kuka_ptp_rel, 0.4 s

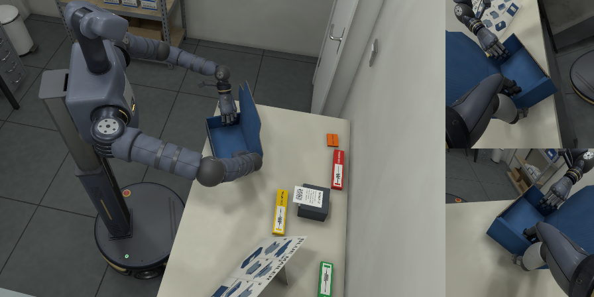R joints 83 28 -129 73 -28 39 83, 510 -115 37, 0 1 -100, -19 98 1, 20, tips 15 29 124, 21 64 125, 4 64 125, -13 65 121, -27 67 109. L joints 35 39 -49 87 82 -66 -60, 491 154 50, 0 0 -100, -7 100 0, 23, tips 15 -26 124, 21 -64 125, 4 -64 125, -13 -65 122, -27 -67 109. Torso joints 823. Base. Camera 303 -999 1437, 9 58 -81, 99 -15 1

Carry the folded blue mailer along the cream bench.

R: GRIP(10.8)
R: SET_thumb({thumb_x 0.7, thumb_y 3.4, thumb_z -0.1})
R: SET_index({index_x 0.6, index_y -3.4, index_z -0.5})
R: SET_middle({middle_x 0.0, middle_y -5.1, middle_z 0.0})
R: SET_ring({ring_x 0.0, ring_y -3.3, ring_z 0.1})
R: SET_little({little_x -0.1, little_y -5.1, little_z 0.0})
L: PTP_REL {A1 -0.01, A2 0.01, A3 -0.01, A4 0.06, A5 -0.03, A6 0.00, A7 0.06}
L: GRIP(12.4)
L: SET_thumb({thumb_x 0.0, thumb_y -6.8, thumb_z 0.1})
L: SET_index({index_x 0.0, index_y 4.4, index_z -0.3})
L: SET_middle({middle_x 0.0, middle_y 5.6, middle_z -0.2})
L: SET_ring({ring_x 0.0, ring_y 5.9, ring_z 0.6})
L: SET_little({little_x -0.1, little_y 5.3, little_z 0.0})
